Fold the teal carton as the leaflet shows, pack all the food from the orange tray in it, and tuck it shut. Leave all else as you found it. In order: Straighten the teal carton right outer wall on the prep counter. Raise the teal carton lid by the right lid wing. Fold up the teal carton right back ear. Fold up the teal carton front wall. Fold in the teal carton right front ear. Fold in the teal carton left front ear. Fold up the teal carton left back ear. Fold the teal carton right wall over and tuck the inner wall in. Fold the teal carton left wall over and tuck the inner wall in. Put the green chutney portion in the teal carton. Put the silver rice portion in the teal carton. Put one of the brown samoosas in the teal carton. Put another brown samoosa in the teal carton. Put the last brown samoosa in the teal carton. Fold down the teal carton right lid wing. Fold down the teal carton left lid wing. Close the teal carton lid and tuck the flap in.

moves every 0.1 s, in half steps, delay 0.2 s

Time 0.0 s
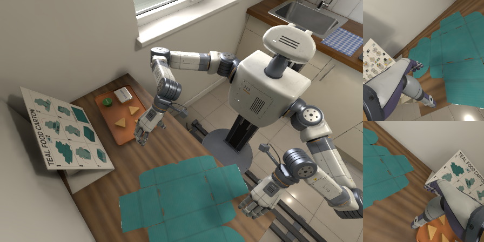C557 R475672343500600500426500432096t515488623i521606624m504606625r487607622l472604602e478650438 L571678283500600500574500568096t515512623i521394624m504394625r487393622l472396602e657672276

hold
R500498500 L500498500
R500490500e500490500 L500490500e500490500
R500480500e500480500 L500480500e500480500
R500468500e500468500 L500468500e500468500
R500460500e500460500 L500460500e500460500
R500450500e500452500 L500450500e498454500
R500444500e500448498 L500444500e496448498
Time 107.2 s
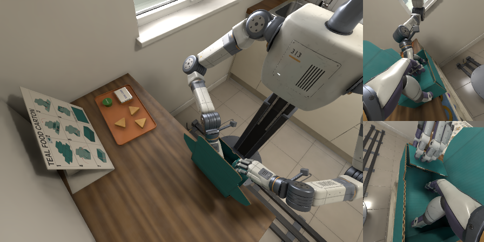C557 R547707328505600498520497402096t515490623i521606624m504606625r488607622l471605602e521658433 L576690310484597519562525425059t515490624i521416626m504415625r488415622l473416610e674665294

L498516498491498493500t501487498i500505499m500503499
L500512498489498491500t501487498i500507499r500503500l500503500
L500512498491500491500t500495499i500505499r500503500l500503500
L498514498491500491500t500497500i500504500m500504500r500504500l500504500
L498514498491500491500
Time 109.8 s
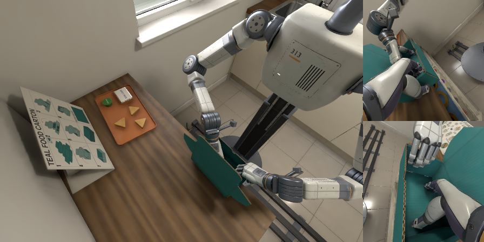C557 R547707328505600498520497402096t515489623i521606624m504607625r487607622l471605602e521658433 L578700307491600497557503418026t515470623i521429625m504429625r488431621l472431610e673663291

Lt501494499i500508499m500503500r500501500l500502500
Lt501494498i499509498m500503499r500501500
Lt500493498i499509498m500503499r500501500l500502500
R498502498500500500500t500503500m500496502 L498502498t500492497i499510497m500504499r500502500l500502500
Lt500491497i500511497
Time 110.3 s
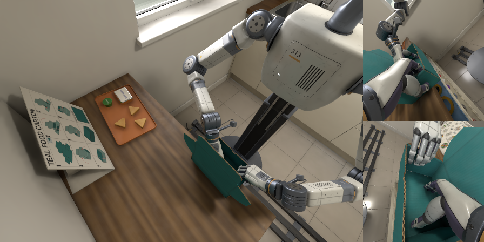C557 R547707328505600498520497402096t515489623i521606624m504607625r488607622l471605602e521658433 L577700306481598506552515416018t516465623i521431625m504433625r488432621l472434610e675663292

R500502498 Lt501489497r500502500
Rt500502501 L500500500t501488496r500502500
Rm500498500 Lt502486495i499511497
Rm500499500 Lt502485495i499512497m501504499r500502499l500501500
R498508502502500500500
R499514506504500500500t500501500m500500499 L502500502502502502500t502484494i500513497m500505499r500502500
R499518508506500499500 L502500502502504504500t502482493i500514496r500501500
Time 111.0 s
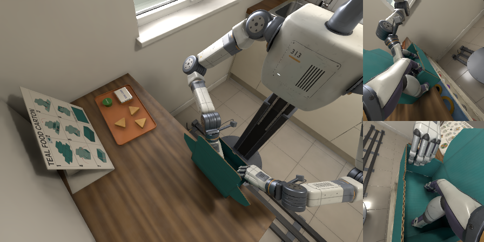C557 R547707328505600498520497402096t516492623i521606624m504604626r487607622l471605602e522658433 L577700306481598506552515416017t515465623i521432625m504434625r488436621l472436610e675663292

R499520506m500501500
Rm500500501 Lt502480492i499515495m500506498r500502499l500501500
R497518506 Lt502479492i499516496
Lt502477491i499517495
Lt503476490m501507498
Rt501499500 L498502500502500500500t503475489i499519494l500501500
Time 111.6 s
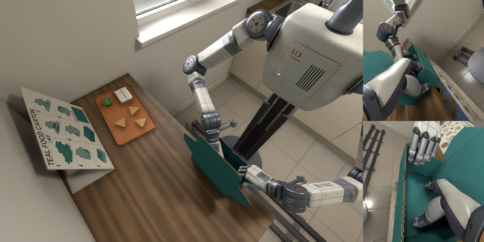C557 R547707328505600499520498402096t515493623i521606624m504606625r487607622l471605602e521658432 L577700306479598507550517415016t515465623i521433626m503435625r487438621l473437610e676663292

Rm499500501 L500500500504500502500t503474489m501508497
L500498500508500503500t503473488i499520494
L500496498509500505500t503472487i499520493
Rt501500500m499501501 L500496498509500505500t503471487m500509497r500502500
L500494498509500507500t504470485i500521492m500509496
L498494498509500505500
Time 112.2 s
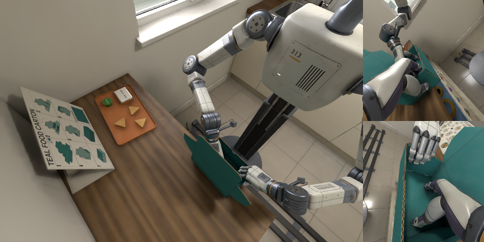C557 R547707328505600499520498402096t515493623i521606624m504606625r487607622l471605602e521658432 L578700306478597511550520416015t515464623i521434626m504435625r487438621l473438610e676663293

Rm499501501 L498494498506500503500t504468484i500523492m501511496r501504499l500502500
Rm499502501
L496494500t504467483i498521492r500503499
Lt504467482i498519492m500508497l500502500
Rm498503501
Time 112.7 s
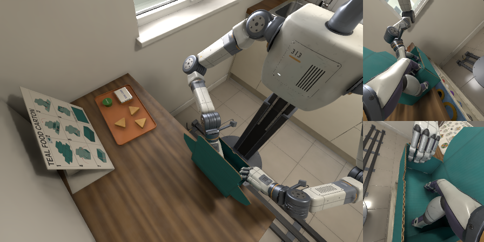C557 R547707328505600498520497402096t515492623i521606624m504605625r487607622l471605602e521658433 L578700306475595516549527417009t516462622i522438625m504439624r488440621l473439610e677664294

hold
Rt502501500 Li498518493r500502500l500503499
hold
Rt503501501
Rm498504501
Rm498504500
Rt503500500 Lt505467482r501502499l501501500
hold
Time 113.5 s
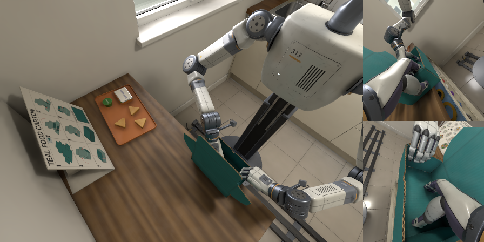C557 R547707328505600498521497402096t515492623i521606624m504605626r487607622l471605602e521657433 L578700306475595516549527417004t515460622i522441625m504442624r487442620l472442609e677664294

hold
Rm498505500
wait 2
L496494500500500502500
Rm499501500
Rt502500500
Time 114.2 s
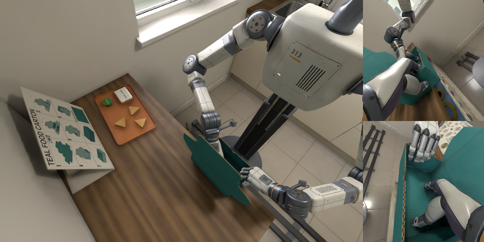C557 R547707328505600498520497402096t516492623i521606624m503610625r488607622l471605602e521658433 L578700306475595516549527417004t516460622i522441625m504442624r488442620l473442610e677664294

Rm500499501
hold
Rm500498501 Li498518492m500505498l501502499
Rm500497501
hold
Rm500496501
hold
Rm500495502
hold
hold
Rm500494502
hold
Rt501501500m500493502
hold
Rm500493502
Rm500492502
hold
Rt501502500m500491502
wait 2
Rm500490502
Rt500502500
hold
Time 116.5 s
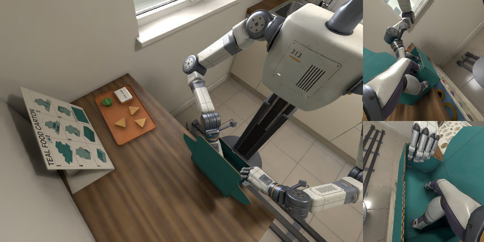C557 R547707328505600498520497402096t516490622i521606624m504608625r487607622l471605602e521658433 L578700306475595516549527417004t516460622i522441625m504442624r488442620l473442609e677664294

hold
Rm500489502
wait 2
Rm500488502 L492494499508498479500t503471485i498517493m501504498r500503499
L492494499515496458500t502477490i498514495m501502500r500502499
L490494497518494444500t501481492i499511496m500501500r500501500l501501500
Rm501488503 L492496497519494441500t502484493i500510496m500501500
Rm500488503 L492496499519494441500t503486494i500508497
Rm500487503 L494500499518494446500t503488495m500501500l499500500
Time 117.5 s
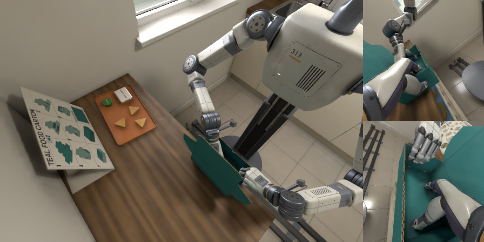C557 R547707328505600498520497402096t515490622i521606624m504608625r487607622l471605602e521658433 L578700307496597523556521420005t514460623i520441625m504441625r488442620l473442609e669663290

L496508498512496464500i500507498m500501500
R499518506m499488502 L500518498t503489496m500501500
L502526500t502490497i500506498
L502532500t502492497m500501499
L502538500t501491497
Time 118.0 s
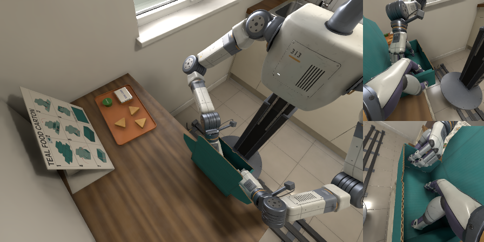C557 R547707328505600498520497402096t516490622i521606624m505607626r488607622l471605602e521658433 L578700307528589535564509424005t515460622i521440625m504440625r488441621l473441609e656662287

L502538500
Rm499488501 L504536500t498492497i500505498
Rm499488501 L506538499t498491497i500506498m500502499r499500500
L506540499l500501500
L506542501
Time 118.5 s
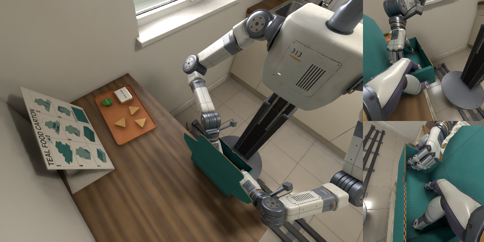C557 R547707328505600498520497402096t515491622i521606624m504606626r488607622l471605602e521658433 L578704307526590534564510423005t518460623i521441625m504440625r488442621l472442609e656663287

L508546501
Rt502501501m500491502 L510550501
hold
Rm501492501
Rt503501500m501492501
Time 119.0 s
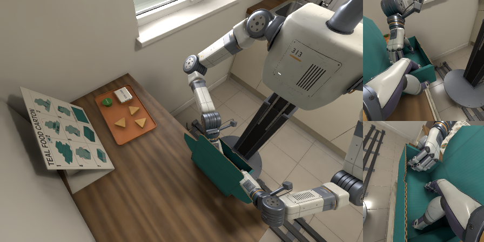C557 R547707328505600498520497402096t514491622i521606624m503604625r488607622l471605602e521658433 L578705307523592531563510423005t519461623i521441625m504441624r487441621l471443609e657663288

hold
Rt503501500m501493502
Rt503501500
Rt504501500m501493502
Rm501494501
hold
Rt504500501m500494502
Rm500494502
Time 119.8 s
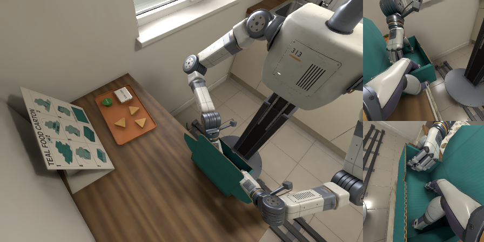C557 R547707329505600498520497402096t515492622i521606624m504605625r487607622l471605602e521658433 L578705307522593530563510423005t519461623i521441625m504441624r487441621l471443609e657663288

hold
Rm500495501
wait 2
Rm501496501
hold
Rt502501500
Rt501501500
Rm500496501
Rt500501500
Rm500497501 L510536503
Rt500501500 L510522503510496483500
L509506505
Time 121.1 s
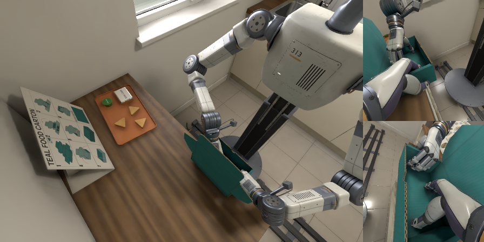C557 R547707329505600498520497402096t517491623i521606624m504606625r487607622l471605602e521658433 L578705307522593530563510423005t519461623i521441625m504441624r487441621l471443609e657663288

Rt499501500 L507490507510496485500
Rm500498502 L505488505t500489496i499506498l502501500
L504494504507498493500m500502500
R498504504 L500502502t504489496
R499478506m499500501 Ll501501499
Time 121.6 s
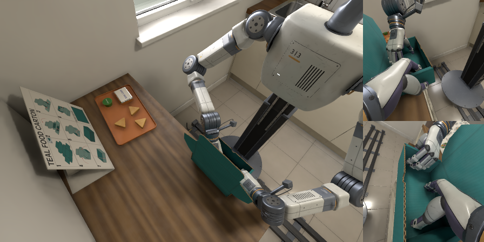C557 R547707328505600498520497402096t518490622i521606624m505605625r488607622l471605602e521658433 L579703308527591532565508424006t515462623i521441625m504441624r487441621l471442609e658663287

R497446506t499500501 Lt504488496m500502499l500501499
R497414510t499497500m499501499 Lt504489496l499501500
R500402518t499497500m500502499 Li500507498l499500500
R501400522
R500420516
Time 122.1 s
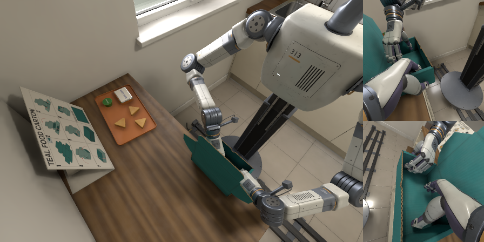C557 R546698330505600500520499402096t516490623i521606624m504604626r488607622l471605602e519655433 L579703308528590534565509424005t516461623i520441625m504441625r487441621l471443609e657663288

R499458508
hold
hold
Lt505489496
hold
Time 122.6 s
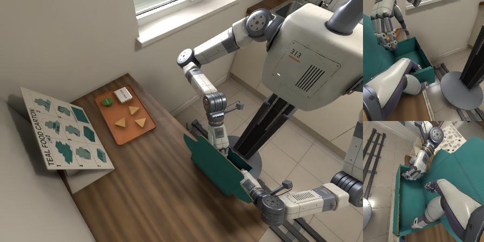C557 R546682333505600500520499402096t515488623i521606624m504606626r487607622l471605602e514650434 L579703308528590534565509424005t516461623i521441625m504441624r487441621l471442609e657663288

hold
hold
R500504498
hold
Lt505489496l499501500
R500500500
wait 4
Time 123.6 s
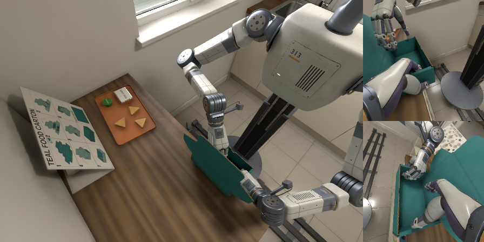C557 R546683333505600500520499402096t515488623i521606624m504606626r487607622l471605602e514650434 L579703308528590534565509424005t517461623i521441625m504441624r487441621l470443609e657663288

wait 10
Lt506488496m500503499l500499500
hold
hold
R479494512500522502500t500506501i500496501m500497499r500497500l501497502 L477502478l503502500
R459488527500544504500t500518502i500488502m500488500r500488500l501491505 L453502457t505485494i500510497m500504498r501501500
R440484537501558506500i500486501m500488500 L435502443502498498500t504484493
R432486538501558506500t500507500i500488500m500488500r500489500l500491504 L433502445t504483493i499511496m500505498l500502500
R416490540503558506500t500504500i500498500m500495500r500496500l500492503 L435502443
R400494544502556504500i501497500m500495500r500495500l500498501 L437502443500498500500
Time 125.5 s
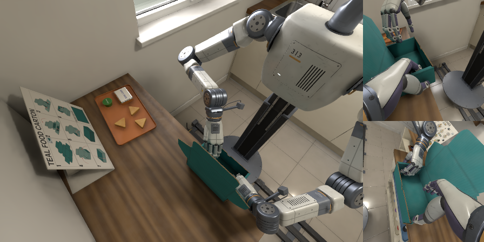C557 R540681338503600500497500400078t515503625i521594626m504596625r488597622l472597606e515650440 L572703302528590535565509425005t518461623i522441625m504441624r488442621l472443609e649661286

R387498548500552502500t500506500i500499500m499500500r500496500l500498501 L437502443l500500499
R379502548500546502500t500511500i500495500m500499500 L437502447500498498500
R373504549500542502500t500502500i500500499m500499500 L444502452
R371506547500538500500t500496500i500499500m500498500 L455502461
R373506547500536500500m500498500 L475502477
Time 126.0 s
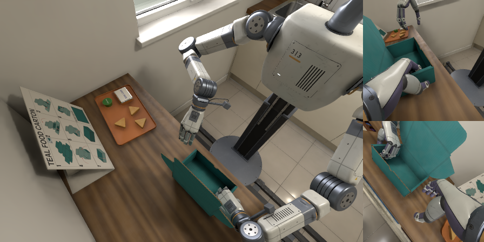C557 R515679349500600500453500412064t515510625i521588626m504590625r488589622l472591609e516645452 L556703288527590535566509425004t518461623i521441625m504442624r488442621l472444609e629654284

R374506545500536500500e493468525
R376506545502538502500e492474515
R375506547500538502500
R375506547500538502500
R371506547500538500500
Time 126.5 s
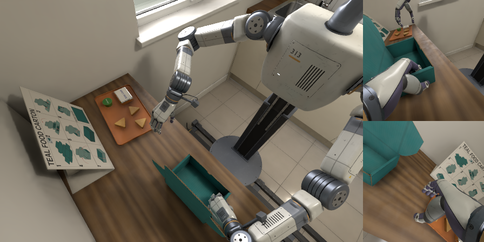C557 R484681361501600500427500432066t515507625i521587626m504588625r488588622l472590609e514637460 L550703283528590535566509425004t518461623i521441625m504442624r488442621l472443609e619649283

R374506545500538500500
R372506545500538502500 Lt503484493r500501500l501501500
R374506545500538502500
R378512544500536502500
R403534535500528500500
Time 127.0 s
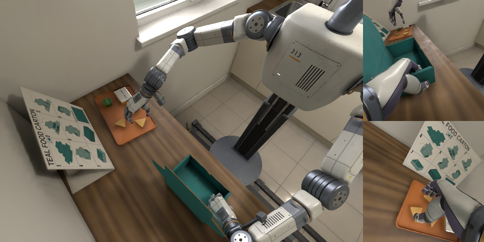C557 R453682373501600500409500459066t515507625i521587626m504588625r488588622l472590609e512635458 L550704283528590535566509425004t518461623i521441625m504442624r488442621l472444609e619649283

R430556524502520502500
R465546512502510502500
R488522503
hold
hold
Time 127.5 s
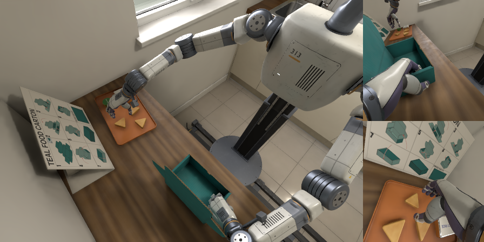C557 R431690381501600500402501480066t515507625i521587626m504588625r488588622l472590609e510639449 L550704283528590535566509425004t518461623i521441625m504442624r488442621l472444609e619649283

hold
hold
B500499500
B499491500
B499477500
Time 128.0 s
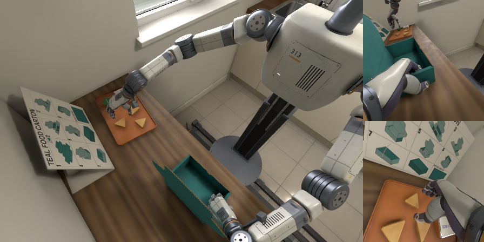C557 R431691381500600500402500480066t515507625i521587626m504588625r488588622l472590609e510639449 L550704283528590535566509425004t518461623i521441625m504442624r488442621l472444609e619649283

Lt502484494r500501500 B500461500
B500449500
B499442500
B499441500
B500447500
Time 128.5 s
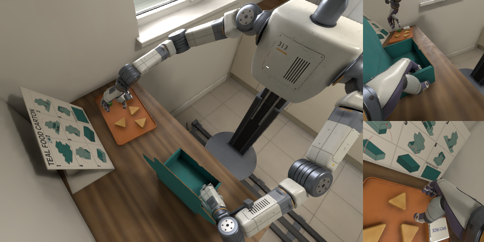C557 R420691393500600500402500479066t515507625i521587626m504588625r488588622l472590609e501639459 L539704295528589535566509426004t518461623i521441625m504443624r488443621l472444609e610648294

B500458500
B499473500
hold
hold
hold
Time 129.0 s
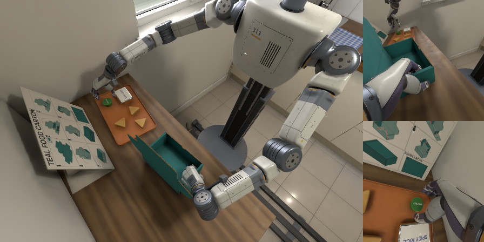C557 R405691411500600500402500479066t515507625i521587626m504588625r488588622l472590609e485639478 L524704313528589535566508425004t518461623i521441625m504442624r488443621l472444609e594648312

hold
hold
hold
hold
Lt501484494m501503499r500501500
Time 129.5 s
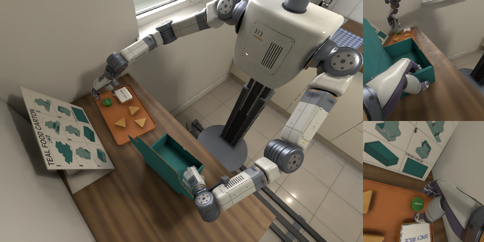C557 R406691409500600500402500479066t515507625i521587626m504588625r488588622l472590609e485639477 L525704311528589535566509425004t518461623i521441625m504442624r488443621l472444609e594648312

hold
hold
hold
R491538505 L500500500
R485572508 L500500500
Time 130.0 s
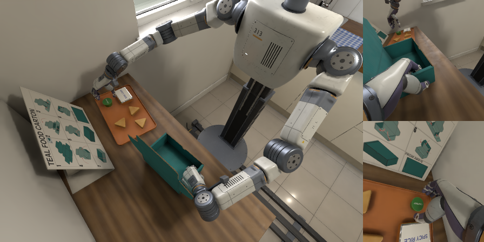C557 R406691410500600500402500479066t515507625i521587626m504588625r488588622l472590609e485639478 L524704312528589535566509425004t518461623i521441625m504442624r488443621l472444609e594648312

R489584505
R492562503
R498536500
hold
hold
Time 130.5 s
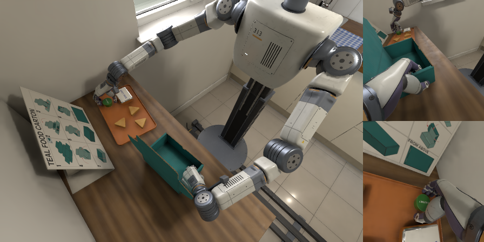C557 R404705411500600500402500479066t515507625i521587626m504587625r488588622l472590609e487643474 L524704312528589535566508425004t518461623i521441625m504442624r488443621l472444609e594648312

hold
hold
hold
R498498502
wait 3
Rt500504500i500497500m500495500r500495500l500496500
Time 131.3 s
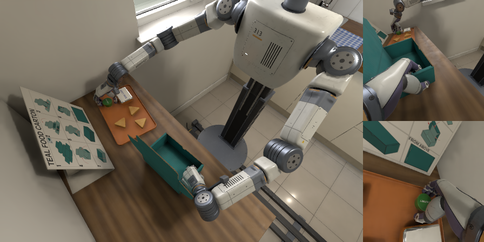C557 R404706411500600500402500479066t515507625i521587626m504587625r488588622l472590609e487644473 L524703312528589535566509425004t518461623i521441625m504442624r488443621l472444609e594648312

hold
Rt500504500i500496500m500495500r500495500l500496500
Rt500504500i500496500m500495500r500495500l500495500
Rt500504500i500496500m500495500r500495500l500495500
Rt499504500i500496500m500495500r500495500l500495500
Rt499504500i500495500m500495500r500495500l500495500
